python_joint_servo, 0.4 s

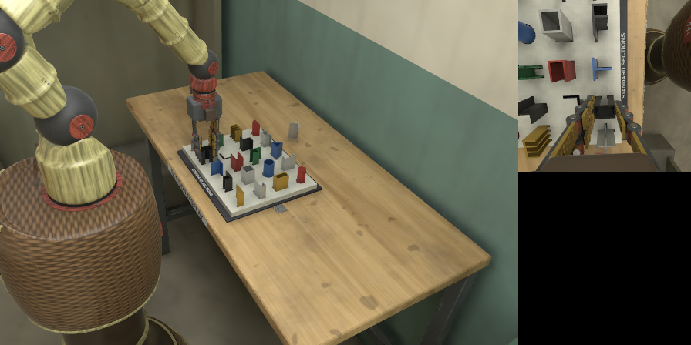R joints -26 -28 83 86 0 39 109, 387 176 67, 0 0 -100, -99 -12 0, 35. Torso joints 268. Base. Camera 70 -939 876, 32 72 -61, 93 -37 4
arm.servo_j([-0.456, -0.486, 1.444, 1.502, 0.004, 0.680, 1.899])
arm.gripper.move(0.035)
torso.move(0.268)
base.move(0.000, 0.000, 0.000)

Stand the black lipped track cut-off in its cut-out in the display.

arm.servo_j([-0.454, -0.471, 1.449, 1.493, 0.004, 0.671, 1.898])
arm.gripper.move(0.045)
